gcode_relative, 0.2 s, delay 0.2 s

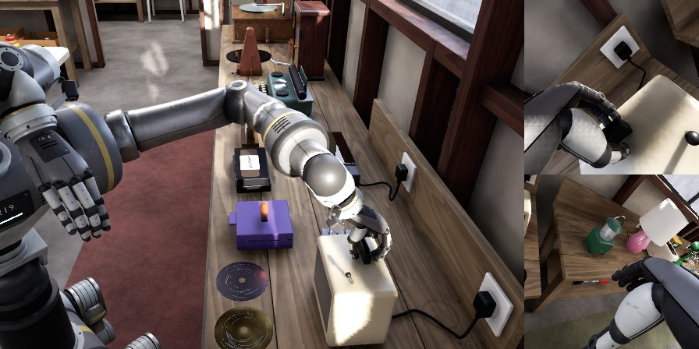R 430 42 1241, 0 0 -100, 100 0 0, 81, tips 13 -10 103, 18 89 104, 3 90 105, -11 90 102, -24 88 86. L 671 447 1023, -1 -1 -100, -71 -71 2, 26, tips 13 -20 104, 20 -59 105, 5 -59 105, -8 -34 51, -18 -33 46. Camera 917 -144 1601, -55 63 -55, 75 66 1

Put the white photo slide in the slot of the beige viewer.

T2 G91 G1 X-9.4 Y8.1 Z26.3 A0.0 B0.0 C0.0 S25.8
T2 M100 (ring) 0.1 0.0 1.6
